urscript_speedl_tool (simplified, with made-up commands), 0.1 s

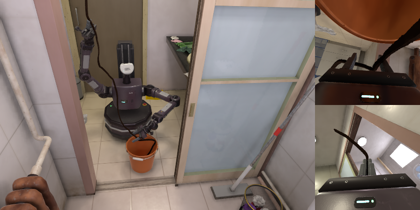R -418 299 1347, 28 -75 -60, -41 47 -78, 4. L -159 1212 1267, -81 56 -15, 26 12 -96, 65. Camera 1556, 2 56 83, 100 -4 0

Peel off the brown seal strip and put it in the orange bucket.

right: speedl(in_tool([0.080, 0.032, -0.035, 0.00, 0.00, 0.00]), a=5)
right: rq_move(254)
left: speedl(in_tool([-0.012, -0.015, -0.013, 0.04, -0.14, -0.55]), a=5)
left: rq_move(104)
